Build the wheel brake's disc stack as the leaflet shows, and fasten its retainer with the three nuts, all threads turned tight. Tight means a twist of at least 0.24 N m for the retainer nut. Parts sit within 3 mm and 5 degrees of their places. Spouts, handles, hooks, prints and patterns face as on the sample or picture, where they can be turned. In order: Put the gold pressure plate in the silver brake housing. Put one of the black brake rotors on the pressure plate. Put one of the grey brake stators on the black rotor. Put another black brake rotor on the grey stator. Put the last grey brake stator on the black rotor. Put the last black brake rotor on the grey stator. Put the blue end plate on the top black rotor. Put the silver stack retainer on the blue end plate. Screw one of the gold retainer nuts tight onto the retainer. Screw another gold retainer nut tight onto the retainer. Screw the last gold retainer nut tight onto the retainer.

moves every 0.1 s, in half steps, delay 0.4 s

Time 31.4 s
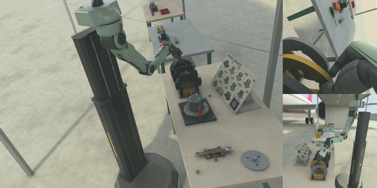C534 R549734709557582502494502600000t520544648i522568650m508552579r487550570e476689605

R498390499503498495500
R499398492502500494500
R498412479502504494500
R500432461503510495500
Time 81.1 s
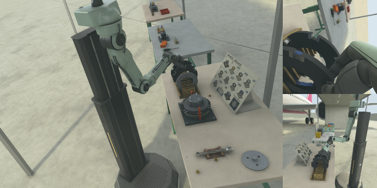C534 R548738676564576508491497600006t520538648i521575650m508552589r487549579e464705576

hold
Rt500501500i500498500
Rt500505500i501495500
Ri501494500
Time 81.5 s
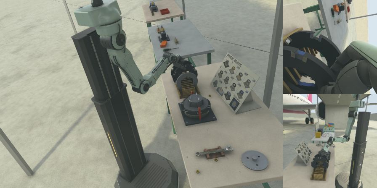C534 R548739676564576508490497600008t519537649i521575650m508552589r487548580e464705576

Rt500505500i501494500
Rt500504500i500494500
Rt500503499i500495499
Rt502517494i503483493m500500497r500500498
Rt504530487i506471485m500500496r500500496
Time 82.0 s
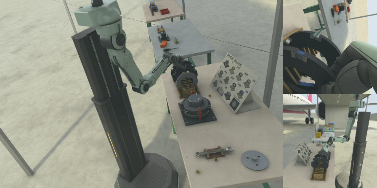C534 R548739676564576508490497600002t519541649i522571651m508553589r487548580e464705576

Rt505535484i507467482
R498496499m500500496r500500496
R498492499t504534485i507467483m500500496r500500497
R500482500m500500496r500500497
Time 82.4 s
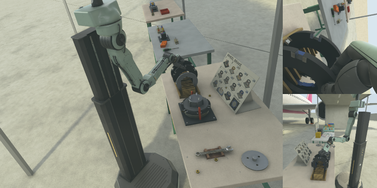C534 R548739676564576508490497600000t520543648i522568650m508553587r487548578e464705576

R500470500m500500496r500501497
R500454500
R498436499m500500496r500501497
R498420499
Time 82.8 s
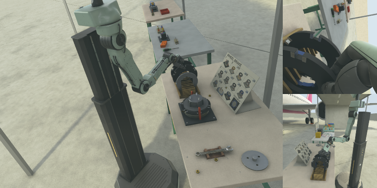C534 R548738676564576508490497600000t520543648i522567650m508553582r487549573e464705576

R500408500m500500497r500501497
R500400500m500501498
R500396500
R501398496m500501499r500501499
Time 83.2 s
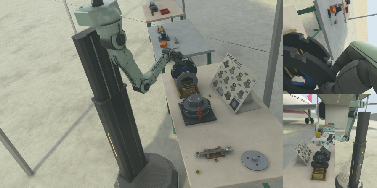C534 R548725676564576509490497599000t520543648i522567650m508553578r487550570e465704578

R501406488499504502500
R502426470499512502500
R503446451498518499500
R505470427498526499500
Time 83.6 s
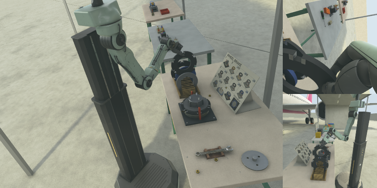C534 R548703676564576509490497599000t519543648i522567650m508554576r486551568e471701584

R507490410500532500500
R508500403500536500500
R507502400500538500500
R508504398498538499500
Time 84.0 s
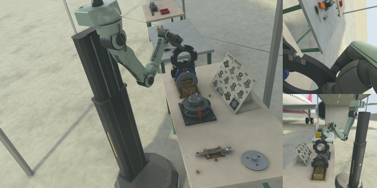C534 R549691665564576500503497600000t519543648i522567650m508554576r486551568e472700585

R510506399497536500500
R510506402498536499500
R511506405501536498500t507534484
R511508412505534493500
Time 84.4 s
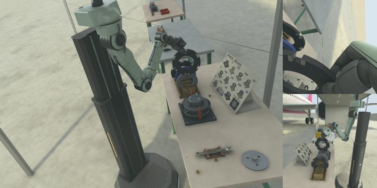C534 R550691642562577483530496595000t518543648i522567650m508554576r486551568e466704577

R511512425508530489500
R512518438513526485500
R512520445518524481500
R514522449519522479500
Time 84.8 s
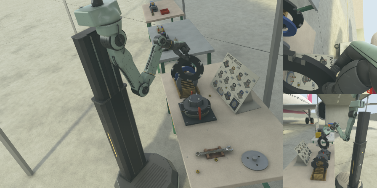C534 R553693621557576470553494584000t519543648i522567650m508554576r486551568e461707569

R513522450521522478500
R515522452521522478500
R513522453519520477500
R511522456517518480500
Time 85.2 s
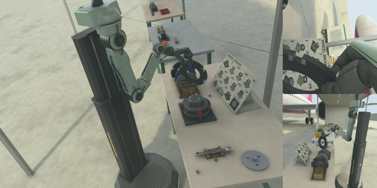C534 R556697608560573469566476571000t519543648i522567650m508554576r486551568e449709557

R509520463515516482500
R507514473512512486500
R504508483509508491500
R501502491503504495500
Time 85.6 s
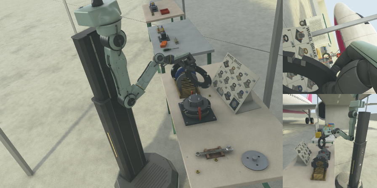C534 R559702598567568469571456555000t518544648i522568650m508554576r486551568e438709548

hold
hold
R500508500t510533485
R500522500
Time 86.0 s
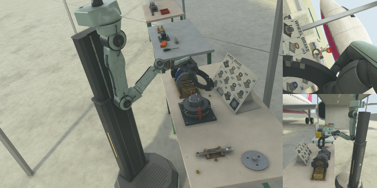C534 R560704594569565469571447547000t517544648i522567650m508554576r486551568e434709546

R500540500503500500500
R500552500
R498556499502500501500
R497552498503500500500
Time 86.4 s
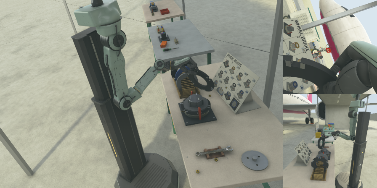C534 R560707594569565469571447547000t517544648i522567650m508554576r486551568e433709545

R489544492505500496500
R479534485505500493500
R467526477507500490500t511534485i507467484
R461522472509500487500
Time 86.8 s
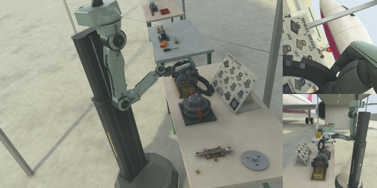C534 R560719594569566470571447546000t517544648i522567650m508554576r486551568e431708544

R462524471508500486500
R465526473509500484500
R472528480510500485500
R477526484510500485500
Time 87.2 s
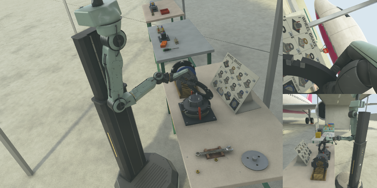C534 R554725589574562474567439543000t518544648i522568650m508554576r486551568e422706537

R479524485512502484500
R480524486512502484500
R484524488511500481500
R482524487512500479500
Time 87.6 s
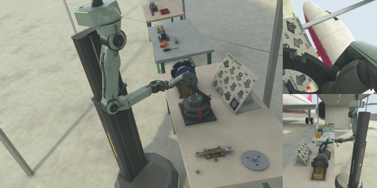C534 R548731585580555478559429539000t520544648i522568650m508554576r486551568e415703533

R481524489515500479500
R483524490514500480500
R483524490513500482500
R485522490510500485500
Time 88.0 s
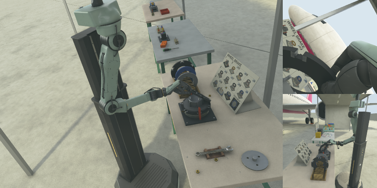C534 R544736582587545482549419532000t520544648i522568650m508554576r486551568e414703532

R487522491508500489500
R487522491507500490500
R487520491507500490500
R489520492506502492500
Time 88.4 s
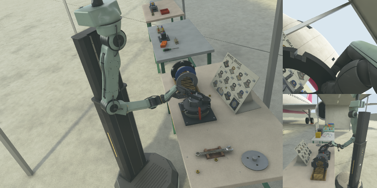C534 R541741580593534486537410524000t520543648i522568650m508554576r486551568e416704533

R489520492505502493500t506534484i507467483
R490518493503500495500
R490516493
R492516494
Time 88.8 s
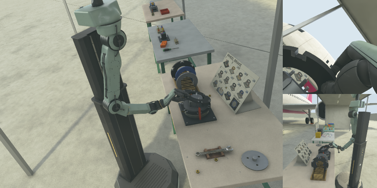C534 R539746579595528488530407519000t521543648i522568650m508554576r486551568e420705535

R492518494
R493516495
R493516495t504534484
R493518495498500503500
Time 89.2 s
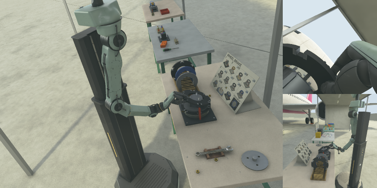C534 R537750578596526489527406518000t522543648i522568650m508554576r486551568e422706537

R495518497
R497520498498500503500
R497522498497502505500t502535484
R497524498495502507500
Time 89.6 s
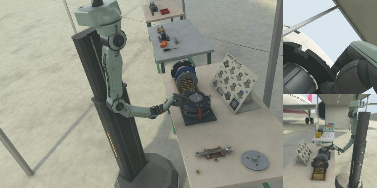C534 R537754577596526489528406518000t523543648i522567650m508554576r486551568e424707538

R497522498494500508500
R498518499494500508500
R498512499497500508500
R498506499498500506500t500535484
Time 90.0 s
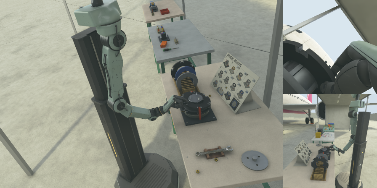C534 R536759577595527488529407520000t523543648i522567650m508554576r486551568e426707540

hold
hold
R500500500t499532487i506471486
R502500501t499515495i502486495
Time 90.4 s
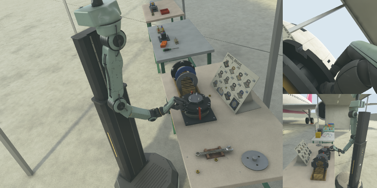C534 R536761577594531487533408523000t524541649i522566649m508554576r486551568e425707540

Rt501500500i500501500
R502498501t500500499
R498500499t500501499
R493504495t500501499i500501500
R490510493t499500500i500502500
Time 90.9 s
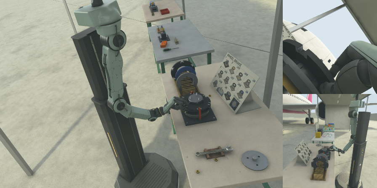C534 R536761577594531487533408523001t523540649i522566650m508554576r486551568e425707539

R487514491t499495500i499506500m500499502r500499502
R485516490t497492501i499507500m500501505r500498506
R484514488t496491501i499507500m500500506r500499506
R484504488t495494500i499504500m500497507r500499507
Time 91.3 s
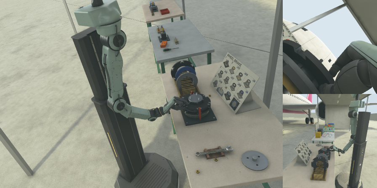C534 R536762577594531487534409523003t524540648i522569650m508554576r486551568e425707539

R482494487500502500500t496498500i500501500m500498507r500499506
R481484492497508500500t498501500i500499500m500499506r500499505
R484478498493514503500t501503500m500501504r500499503
R493476507491520506500m500500503
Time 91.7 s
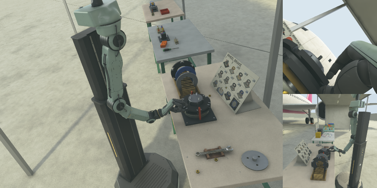C534 R532765574594532487534409523014t521533649i521577650m508554581r487550573e424707538

R498478510490522507500m500500502r500500501
R501478516489524509500
R502472518488528511500
R502468521485530514500
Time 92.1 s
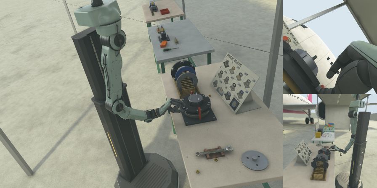C534 R528761573592532479537410523012t518534649i521577650m508552588r487548579e424705531

R504466522485530518500
R506466526487528522500
R510468534489524526500
R518468544488522528500
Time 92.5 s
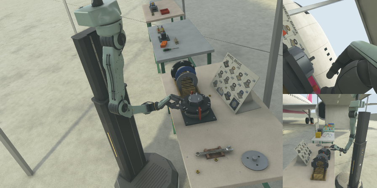C534 R528755576583537459548415522011t519535649i521577650m508552589r487548580e431706530

R523468551488518531500
R527468556491514533500
R527468556492510536500
R527466556492506536500
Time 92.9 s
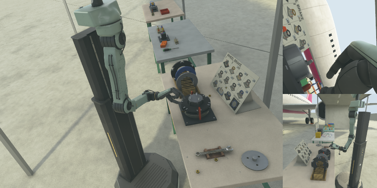C534 R529750580568544442564426519011t519535649i521577650m508552589r487549580e435708534

R528468554495500535500
R523472548495498531500
R512484525497498518500
hold
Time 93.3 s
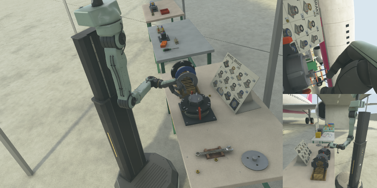C534 R534742593546555430585449516011t519535649i521577650m508552589r487549580e443710551

R500500497
hold
hold
R510490524500494514500
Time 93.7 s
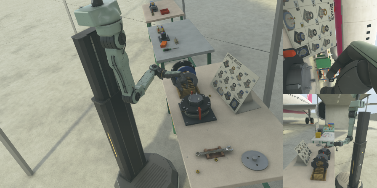C534 R538738601535561429593466517011t519535649i521577650m508552589r487549580e447709558

R521478547498490530500
R524470553497486535500
R522472552499482533500
R517480549501478530500
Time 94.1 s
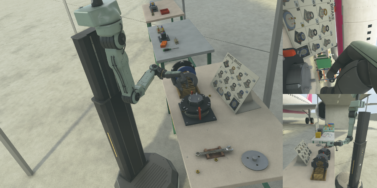C534 R538738601535561429593467518011t519535649i521577650m508552589r487549580e448709559

R512486545502476528500
R509492543503472524500
R506496543504470522500
R504498542505468521500
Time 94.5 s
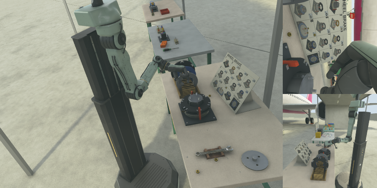C534 R543732613527568432595492530011t519535649i521577650m508552590r487549580e454708569

R506498541505466518500
R504498540505466513500
R502498538506466512500
R503498537506464509500
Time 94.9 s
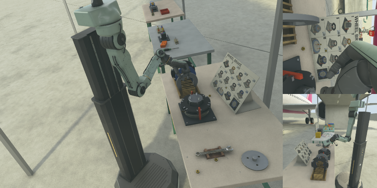C534 R544731623527574439586509550011t519535649i521577650m508552590r487549580e458707573

R503498537507462507500
R502500536507464505500
R503500534508464503500
R501500533507462500500
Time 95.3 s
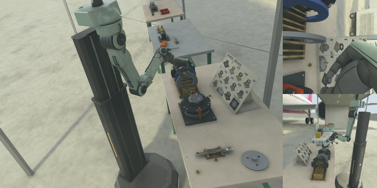C534 R546731633534579450569515571011t519535649i521577650m508552590r487549580e459707573

R502500531508464499500
R502500531510464497500
R502500531510464493500
R502502531510464490500
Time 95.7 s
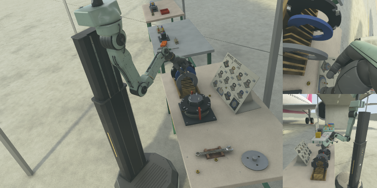C534 R547731641544582465546513588011t519535649i521577650m508552590r487549580e459707571

R502502528510464490500
R503502527510466490500
R503502527510470490500
R503502520507478493500
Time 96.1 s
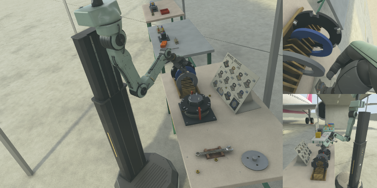C534 R548731649555582484520506598011t519535649i521577650m508552590r487549580e459707569

R501500513505486496500
R501500506502492497500
R500500500501498498500
hold
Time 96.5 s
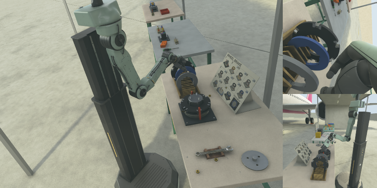C534 R549731656563578503496499600011t519535649i521577650m508552590r487549580e459708567

hold
R500508500t500501500i500499500
R500518500t500503499i500497499
R500528500t501509498i501492498m500500497r500500498
